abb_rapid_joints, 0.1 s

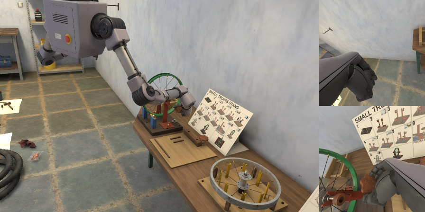R joints -6 37 88 74 -49 45, 458 -378 187, 16 86 -48, 75 -42 -51, 51, tips 14 13 124, 23 80 126, 5 79 125, -12 43 55, -28 40 51. L joints -5 39 126 17 -86 42, 440 420 362, 0 0 -100, -93 -37 0, 0, tips 21 -44 81, 20 -47 125, 5 -44 74, -11 -40 66, -27 -38 60. Torso joints 677. Base. Camera -774 -1124 871, 73 54 -42, 61 -79 6
T_ROB_R: MoveAbsJ [-5.7,37.1,87.8,73.7,-49.3,44.8], vmax, fine, tool0;
T_ROB_R: g_MoveTo 51.4;
T_ROB_R: Set_thumb [14.3,13.0,124.4];
T_ROB_R: Set_index [23.5,79.8,125.6];
T_ROB_R: Set_middle [5.0,79.0,125.4];
T_ROB_R: Set_ring [-11.8,42.8,55.5];
T_ROB_R: Set_little [-27.7,40.1,50.9];
T_ROB_L: MoveAbsJ [-4.9,39.1,126.5,17.4,-85.5,41.6], vmax, fine, tool0;
T_ROB_L: g_MoveTo 0.0;
T_ROB_L: Set_thumb [20.8,-43.9,80.6];
T_ROB_L: Set_index [20.4,-47.3,124.6];
T_ROB_L: Set_middle [5.0,-43.9,74.1];
T_ROB_L: Set_ring [-11.3,-39.9,66.1];
T_ROB_L: Set_little [-27.1,-37.7,60.0];
Set_torso [677.4];
Set_base [0.0,0.0,0.0];

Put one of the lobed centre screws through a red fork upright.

T_ROB_R: MoveAbsJ [-11.0,40.2,89.8,87.8,-42.2,49.0], vmax, fine, tool0;
T_ROB_R: g_MoveTo 36.9;
T_ROB_R: Set_thumb [18.1,47.9,115.4];
T_ROB_R: Set_index [22.5,60.9,122.5];
T_ROB_R: Set_middle [5.0,60.1,120.3];
T_ROB_R: Set_ring [-11.7,42.9,55.4];
T_ROB_R: Set_little [-27.3,39.4,51.6];
T_ROB_L: MoveAbsJ [-4.9,38.9,126.5,17.2,-85.6,41.5], vmax, fine, tool0;
T_ROB_L: Set_thumb [20.8,-44.0,80.7];
T_ROB_L: Set_index [20.1,-47.9,125.0];
T_ROB_L: Set_middle [5.0,-43.4,74.5];
T_ROB_L: Set_ring [-11.1,-39.9,66.0];
T_ROB_L: Set_little [-26.8,-37.0,60.4];
Set_base [-0.2,-0.1,0.0];
